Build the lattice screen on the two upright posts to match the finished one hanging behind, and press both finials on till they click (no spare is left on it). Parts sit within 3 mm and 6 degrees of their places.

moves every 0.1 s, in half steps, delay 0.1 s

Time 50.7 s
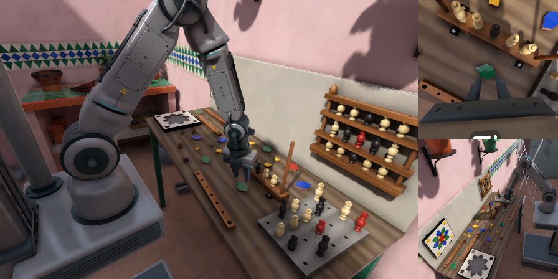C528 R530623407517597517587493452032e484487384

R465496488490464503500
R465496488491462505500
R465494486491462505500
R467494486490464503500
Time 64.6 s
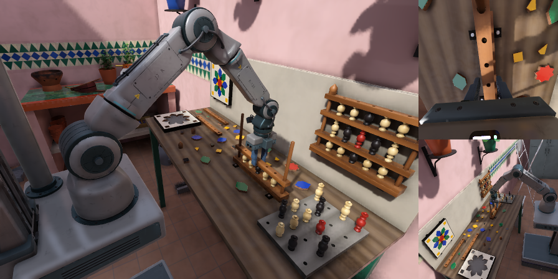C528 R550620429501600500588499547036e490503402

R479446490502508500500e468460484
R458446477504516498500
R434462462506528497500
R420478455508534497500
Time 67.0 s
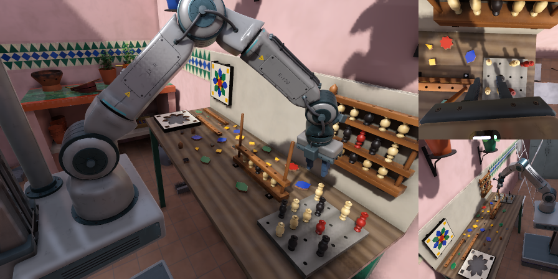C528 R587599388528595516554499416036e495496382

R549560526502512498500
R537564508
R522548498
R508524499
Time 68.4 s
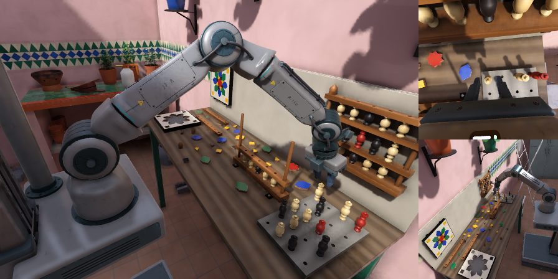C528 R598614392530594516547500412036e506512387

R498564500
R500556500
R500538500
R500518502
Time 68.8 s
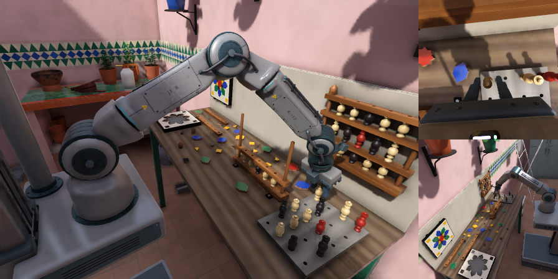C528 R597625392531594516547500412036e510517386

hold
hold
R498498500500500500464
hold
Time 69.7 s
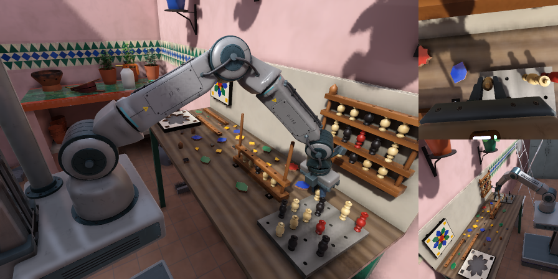C528 R597627393531594517547500412021e510518386

R500442500500510500500
R500418500500518500500
R493402493500524500500e454454531
R481402486500528502500e448450531
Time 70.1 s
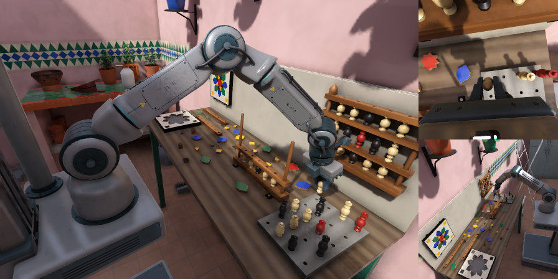C528 R597613392533594514538500408021e503509390

R455428467498530502500
R428460444498530500500
R413484432500528500500
R409496432500528500500
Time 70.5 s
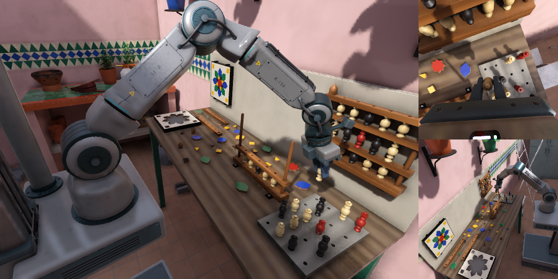C528 R588601386534594507520500402021e494499392

R406502443500528502500
R402502461498530502500
R405502500498532502500
R413504543498530500500e431490563
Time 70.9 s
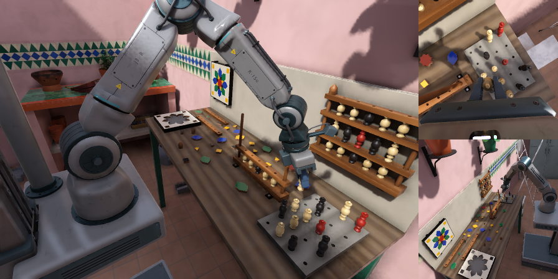C528 R568600373535594500498501400021e482488389

R433506575498528500500
R455508594498528500500
R487508601500528502500
R513508600500526500500
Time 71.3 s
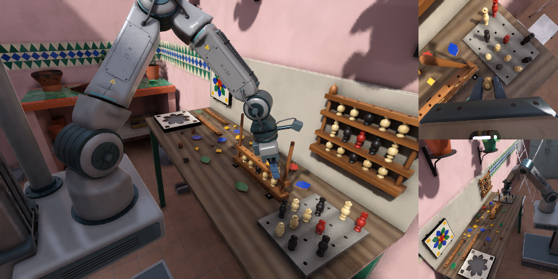C528 R553601387534594492476500403021e468489405

R533512580500518500500
R544516557500510500500
R542516535
R530512521
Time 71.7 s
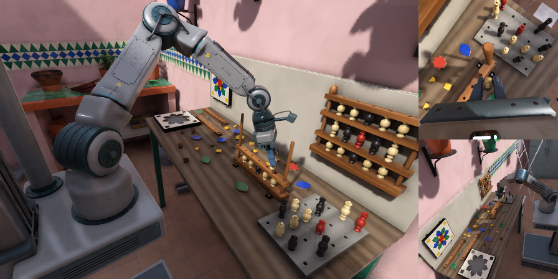C528 R558604405532594487463499407021e466502421

R515508508
R506508501
R500508500
hold
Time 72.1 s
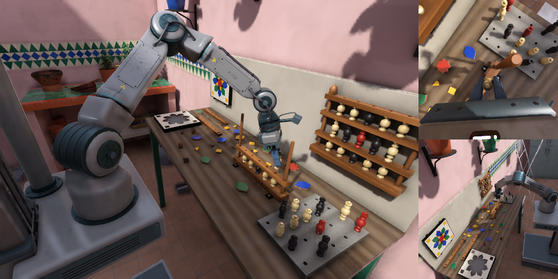C528 R562606407532594487463500407021e469505423

R500502500
hold
hold
hold
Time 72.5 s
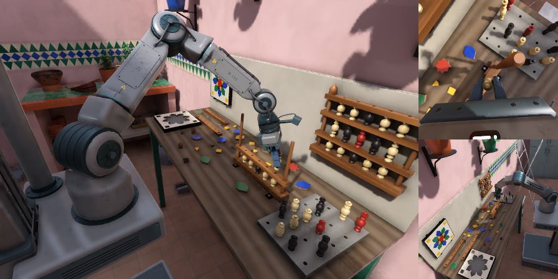C528 R562607407532594487463500407021e469506423

hold
R498504502502500498500
R498510502
R498512500
R500512500500500498500
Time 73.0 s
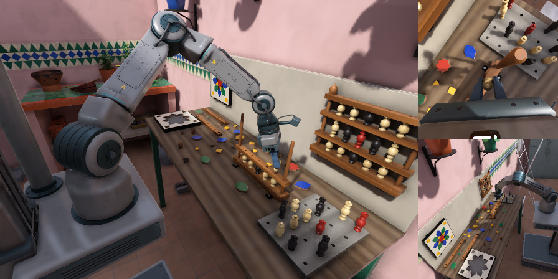C528 R562608408532594488463501407021e469505423

R500510500
R500510500
R500512500
R500512500e503510506
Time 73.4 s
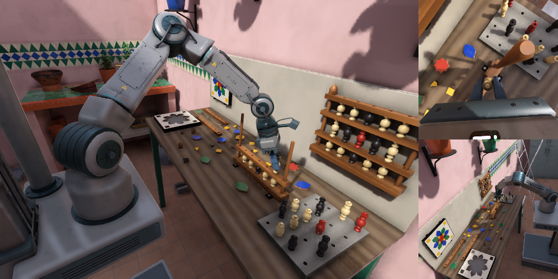C528 R562611408533594488463501407021e470506423

hold
hold
hold
R500502500500500500510
R500502500500500500508
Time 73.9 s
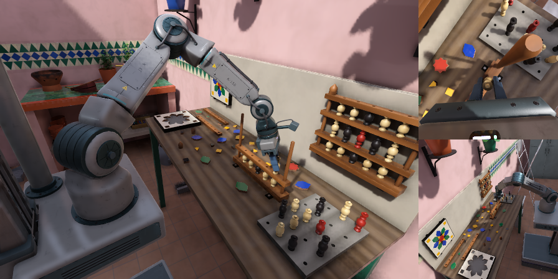C528 R562612408533594488463501407021e470507424

hold
hold
R500498500
R492494503
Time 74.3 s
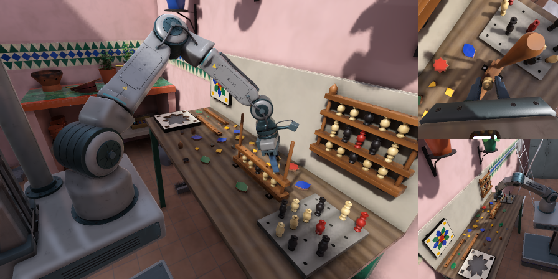C528 R562612408533594488463501407029e471507424

R479486508
R456474517
R441466520500498500500
R449468492500490500500
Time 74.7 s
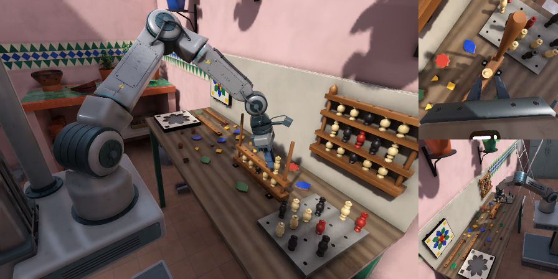C528 R555608410533594488463502407029e465504424

R468478458500482502500
R498494427500474502500
R522506412500468502503
R537510405500468502500
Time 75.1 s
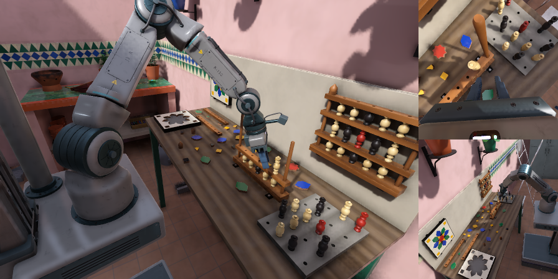C528 R551605400534594493478501403029e463494414

R544510408500470500500e575482406
R555510420500470500500e572496415
R568510431500470502500
R582510449500470502500
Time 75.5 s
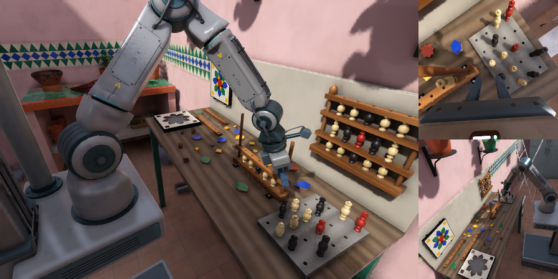C528 R562607382535594501500501400032e479489394

R590510468500468500500
R596506484500466500503
R602506491500468500500
R603506495500468500500
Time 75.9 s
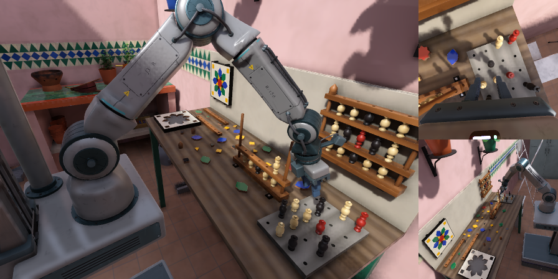C528 R582608375533594509525500403035e494496383

R601508495500468498500
R592512490500474498500
R576516486500482500500
R554514488
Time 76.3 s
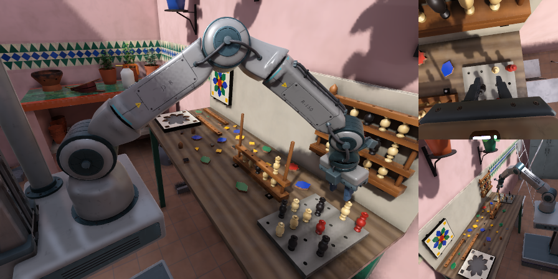C528 R602610373530594515544500410035e508509377

R531512491500498498500
R513506495
hold
hold
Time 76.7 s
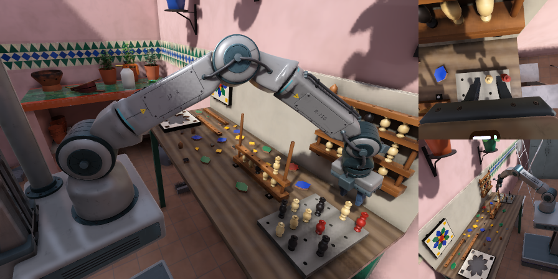C528 R608612371530594516546500411035e514517374

hold
R500500500
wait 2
R500512500
R500528500
R500552500
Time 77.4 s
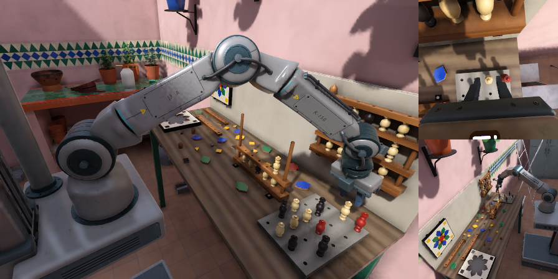C528 R608614371531594516546500411035e514517374

R500566500e518536500
R500556500e516532500
R500536500e510520499
R500516498e504510498
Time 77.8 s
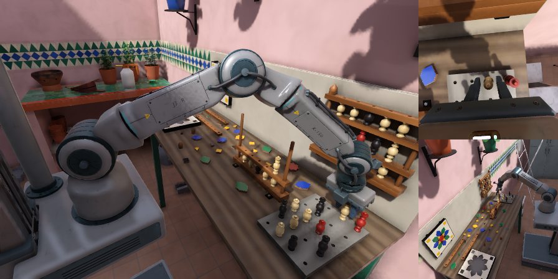C528 R609626371530594516546500411035e517524374

R500506498e502504498
hold
hold
R500500500500500500465
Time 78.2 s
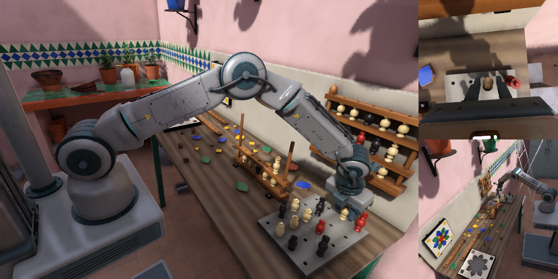C528 R609628371531594516546500411035e518525373

hold
hold
hold
R500496500
R500486500
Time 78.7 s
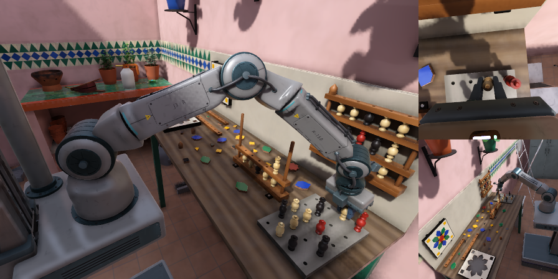C528 R609628371530594516546500411021e518525373

R500472500500498500500
R500446500502494500500
R498424502502488500500
R483412506500480500500
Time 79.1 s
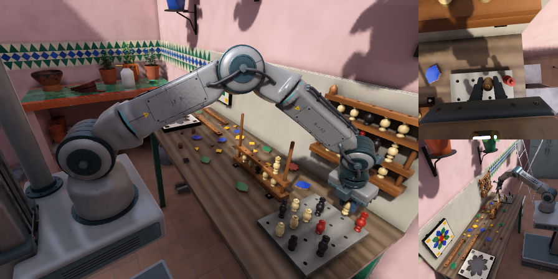C528 R609619371530594517549500413021e516522373

R464414514500476500500e462436502
R435440523500476500500
R412472533500478500500
R399492537500480500500
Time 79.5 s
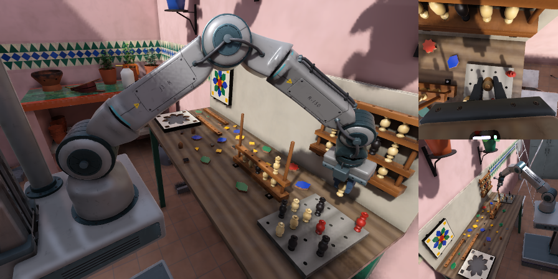C528 R598604375527594522563500422021e508508372

R397496537500480502500
R398498535500480502500
R399500537500480502500
R401500541500478502500
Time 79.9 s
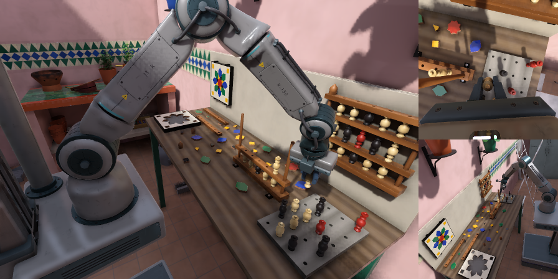C528 R576603383524594526574500433021e496494372

R404498548500478502500
R411498559500478500500
R420498570500478500500
R431500581500478502500e467484527
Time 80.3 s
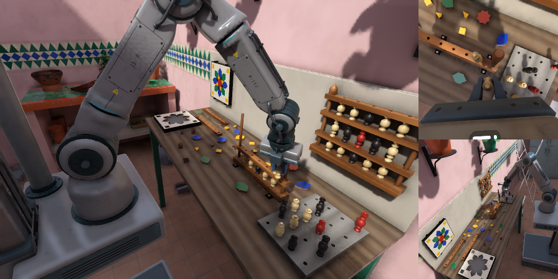C528 R556603394519594529584499446021e486486372

R442500590500478502500e474492535
R451500597500480500500
R459498598500480500500
R463498599500480500500
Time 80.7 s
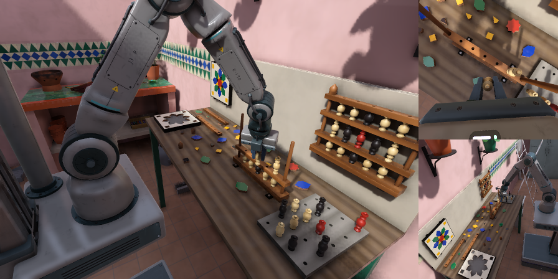C528 R544603414514594531591500459021e480483378

R463500601500480500500
R465500601502480500500
R473502596502480500500
R495508580500486500500
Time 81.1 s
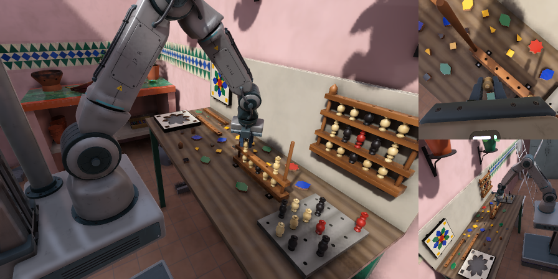C528 R536603436509594533596500474021e478485386

R515512564500492500500
R524512541
R524510523
R515508510
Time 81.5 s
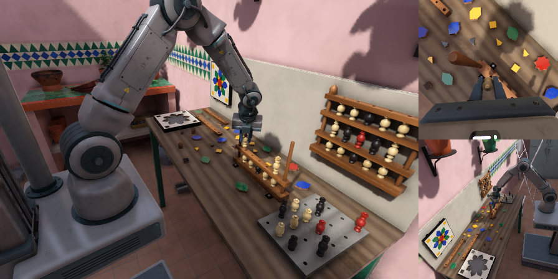C528 R539605448507594533598500479021e480490394

R504508502
R500506500
R500504498
hold
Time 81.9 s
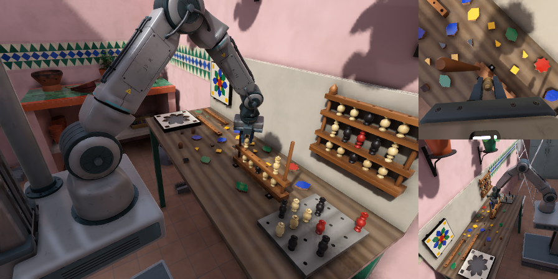C528 R540607449507594534598500479021e482492395

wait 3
R500500500
hold
hold
R500506500
R500510498500500498500
R500512498
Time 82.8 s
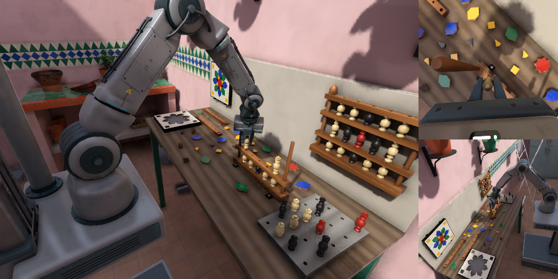C528 R540608449508594534598500479021e482492395

R498514498e503506506
R498514500e503508508
R500512500
R500506500
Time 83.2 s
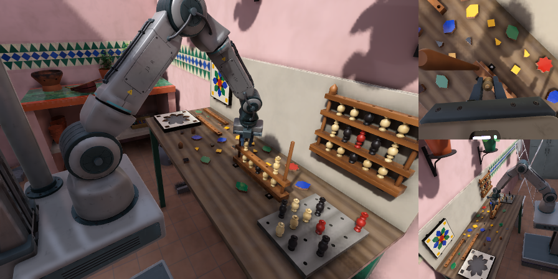C528 R540611449508594534598499479021e483493396

hold
hold
R500502500500500500510
R500502500500500500508
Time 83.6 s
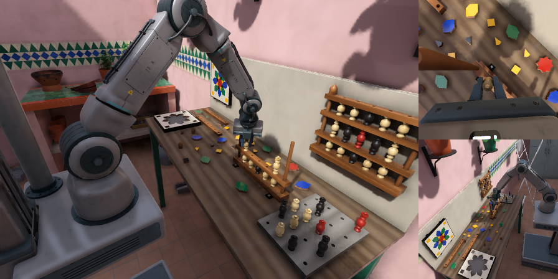C528 R540611448508594534598499479022e484494396

R500500500
hold
R499496494
R498492484
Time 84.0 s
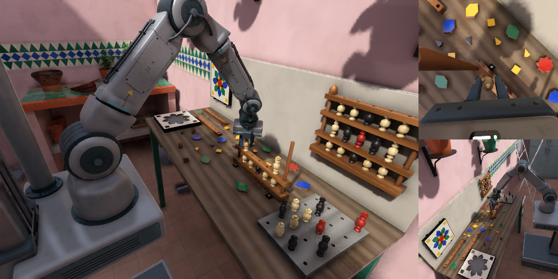C528 R540611448508594534598499479029e484493396

R494486463
R491478439
R497480421500508502500
R509486417500520502500
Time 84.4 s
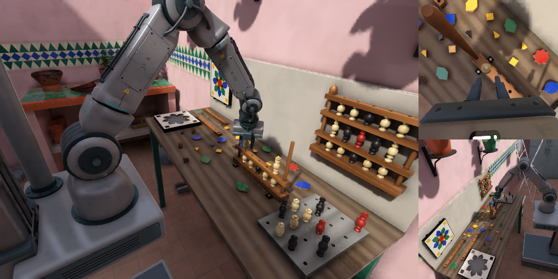C528 R539608438509594534598499478029e482490391

R519496416500530500500
R527502416500536500500
R530504415500538500503
R532504415500536500500
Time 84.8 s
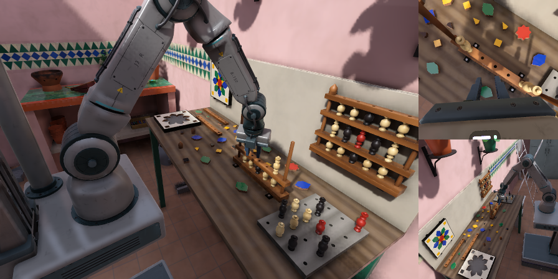C528 R543607420516594531590499456029e481486382

R529504417500536500504
R530506415500536502500e506498487
R530504415498536502500
R529504417498536500500
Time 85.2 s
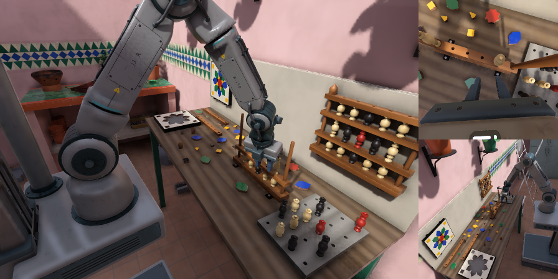C528 R550608402523594526575500434033e483485377

R529506417500538500500
R529506419500538500500
R526508426500532500503
R524512432498522500500
